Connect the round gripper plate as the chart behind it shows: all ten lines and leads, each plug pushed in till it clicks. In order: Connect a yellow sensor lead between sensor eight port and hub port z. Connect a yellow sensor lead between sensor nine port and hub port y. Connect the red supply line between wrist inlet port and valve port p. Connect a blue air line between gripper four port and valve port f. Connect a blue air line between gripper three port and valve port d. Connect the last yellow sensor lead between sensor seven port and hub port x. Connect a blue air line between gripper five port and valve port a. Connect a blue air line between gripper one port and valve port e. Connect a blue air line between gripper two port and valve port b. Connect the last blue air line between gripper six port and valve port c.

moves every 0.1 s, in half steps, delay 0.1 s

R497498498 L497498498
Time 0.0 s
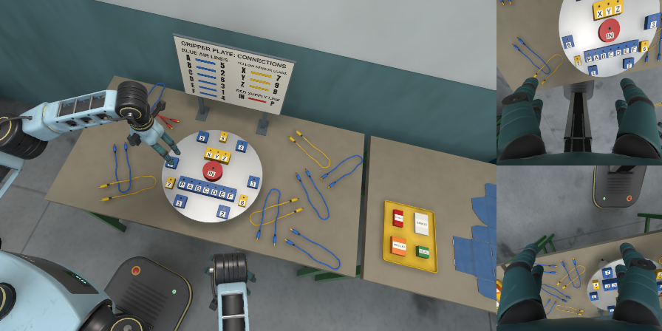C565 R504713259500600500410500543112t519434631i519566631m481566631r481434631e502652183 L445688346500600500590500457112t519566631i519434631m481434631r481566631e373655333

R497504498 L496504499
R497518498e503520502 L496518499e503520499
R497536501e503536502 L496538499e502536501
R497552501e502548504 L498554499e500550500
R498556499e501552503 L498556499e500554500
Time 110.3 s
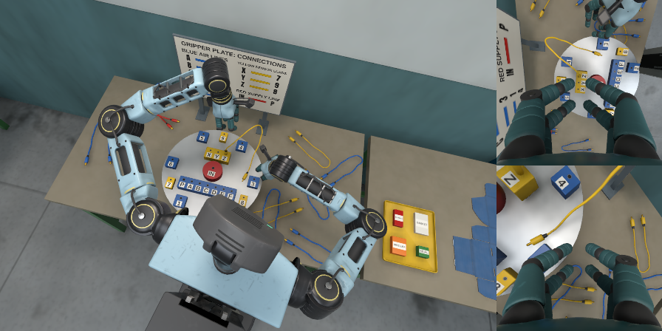C565 R536744360498592538588484544017t519483631i519517631m481517631r481483631e600705297 L499695375517599501486503401019t519518630i519483630m481484630r481517630e423673355

R441470523462576503500e385478577 L472500498
R446470519463574509500e392482559 L471500500499496497500
R449478518462570513500e403484543 L466498501499496497500
R454500515467566516500 L451500501499494494500
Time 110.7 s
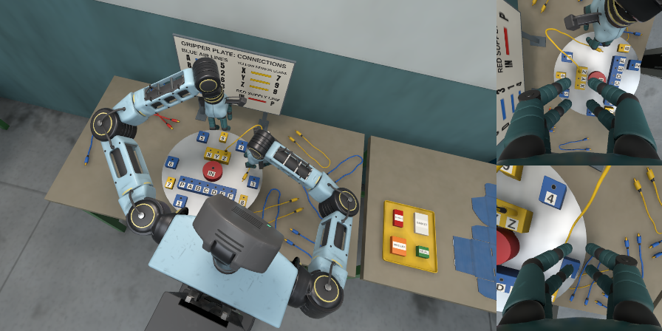C565 R526740364506599514600494503017t519483631i519517631m481517631r481483631e581702309 L493695376519598502489504401022t519520631i519481631m481481631r481519631e418674352

R460524509473556515500 L437500501500492493500
R473552504485536512500 L430500500498490492500
R488568499494518505500 L431498502498492492500
R498562499 L447498500497494493500
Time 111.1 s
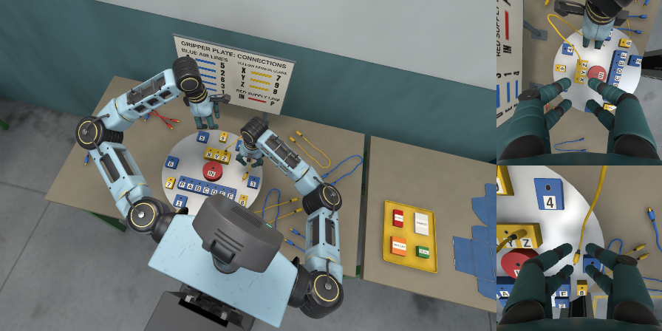C565 R520747365501600500597499478017t519483631i519517631m481517631r481483631e573705311 L482695377524597502494504400023t519520631i519481631m481480631r481519631e408677346

R504546498 L465498498499496494500
R504524498 L482500498
R502510497
hold
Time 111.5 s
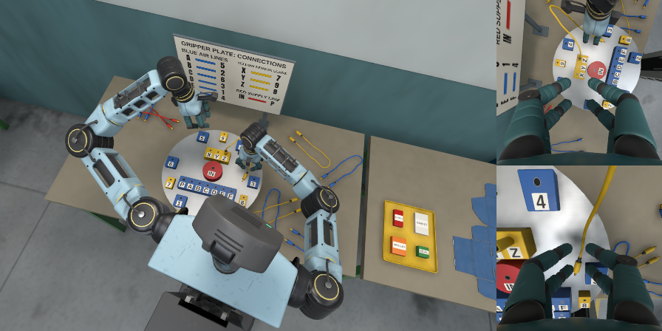C565 R520753365500600500597500477017t519483631i519517631m481517631r481483631e573708310 L477695377526596502496503400023t519520631i519481631m481480631r481519631e404678343

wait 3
L502498497
R504498498 L505498496
hold
hold
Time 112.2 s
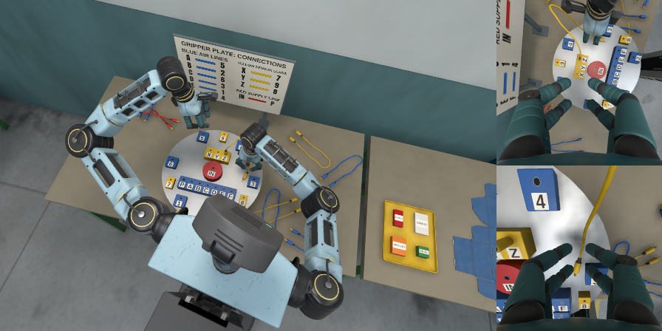C565 R521753365500600500597500477017t519483631i519517631m481517631r481483631e573708310 L477695377526596502496503400023t519520631i519481631m481480631r481519631e404678343

hold
R501498496
hold
R501500496
R501512496500508500500
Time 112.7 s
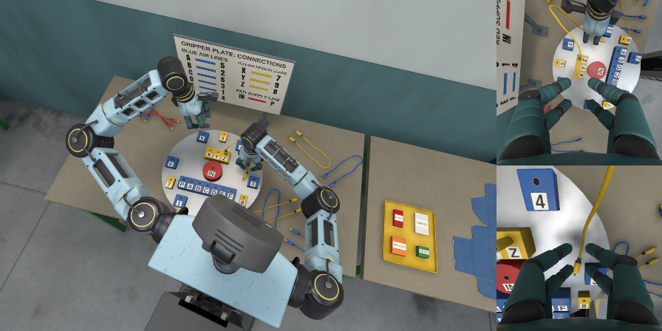C565 R521753365500600500597500477017t519483631i519517631m481517631r481483631e573708310 L477695377526596502496503400023t519520631i519481631m481480631r481519631e404678343

R502524494500514500500
R502532494501514503500
R501534496502510501500
R501530496
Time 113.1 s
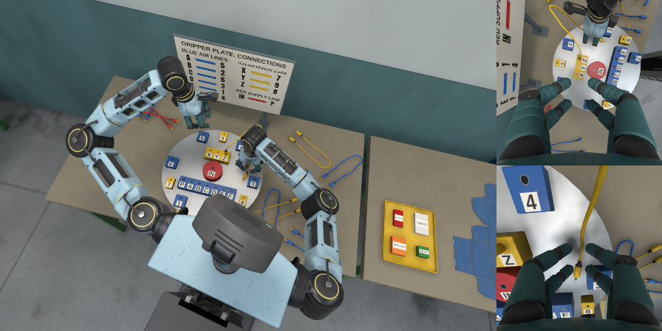C565 R521758365500600500595500470017t519483631i519517631m481517631r481483631e573710309 L477695377526596502496503400023t519520631i519481631m481480631r481519631e404678343

R501524496500502500500
hold
hold
hold
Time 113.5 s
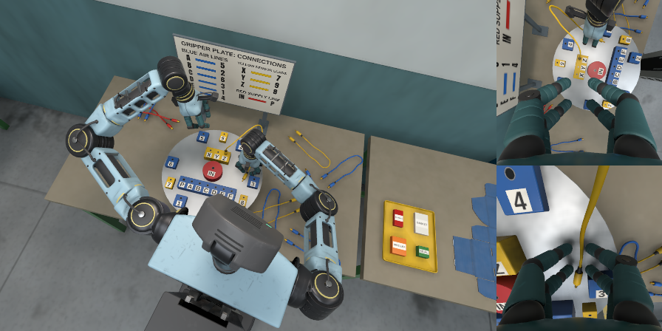C565 R521761364500600500595500469017t519483631i519517631m481517631r481483631e573712308 L477695377526596502496503400023t519520631i519481631m481480631r481519631e404678343

hold
Rt500505500i500495500m500496500r500505500
hold
Rt500505500i500495500m500496500r500505500
Rt500505500i500495500m500496500r500505500
Rt500505500i500495500m500496500r500505500
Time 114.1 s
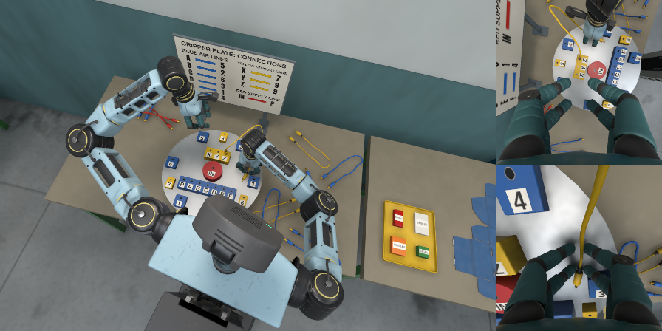C565 R521761364500600500595500469008t519488631i519512631m481513631r481488631e573712308 L477695377526596502496503400023t519520631i519481631m481480631r481519631e404678343

Rt500505500i500495500m500496500r500505500
Rt500505500i500494500m500495500r500506500
Rt500505500i500494500m500501500r500500499
Rt500505500i500494500m500501500r500500499
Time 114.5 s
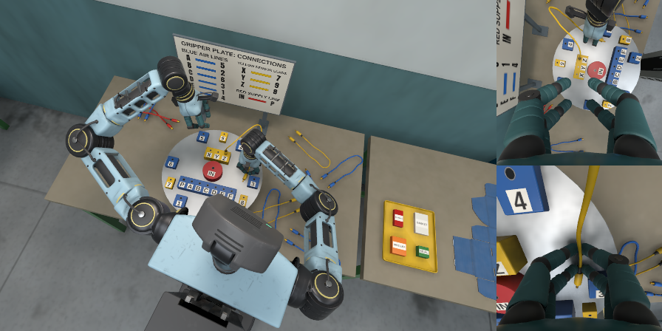C565 R520761364500600500595500469000t519493631i519507632m481511632r481491632e573712308 L477695377526596502496503400023t519520631i519481631m481480631r481519631e404678343

Rt500506500i500493499
Rt500504498i500493497m500493498r500508498
Rt500509495i500486493m500486495r500514495
Rt500510494i500485492m500485494r500515494 L501498498
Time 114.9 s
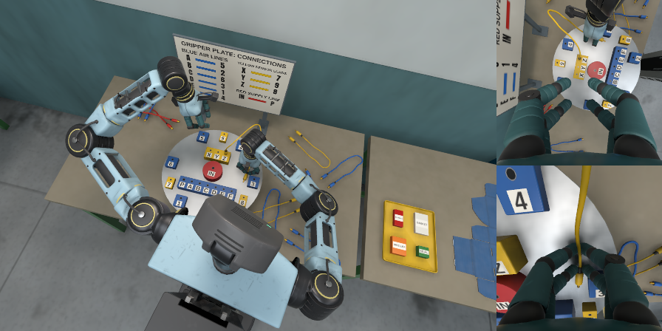C565 R521761364500600500595500469000t519494632i519506633m481511631r481492631e573712308 L477695377526596502496503400023t519520631i519481631m481480631r481519631e404678343

Rt500508496i500488494m500489496r500511496
hold
R500502500500502500500
R498506503500504500500
